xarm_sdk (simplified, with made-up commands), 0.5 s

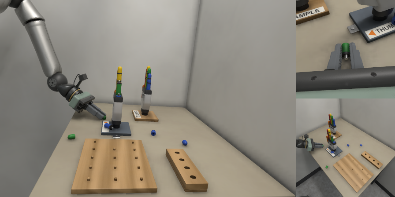R 547 192 16, 82 -27 -50, -32 -95 0, 15. Base. Camera 577 -678 281, 17 96 -20, 98 -15 10
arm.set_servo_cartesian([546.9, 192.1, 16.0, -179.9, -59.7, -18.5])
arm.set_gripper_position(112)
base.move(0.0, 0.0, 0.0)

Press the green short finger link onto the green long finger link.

arm.set_servo_cartesian([538.7, 173.0, 69.0, -178.1, -61.0, -26.7])
arm.set_gripper_position(0)
base.move(0.0, -0.1, 0.0)
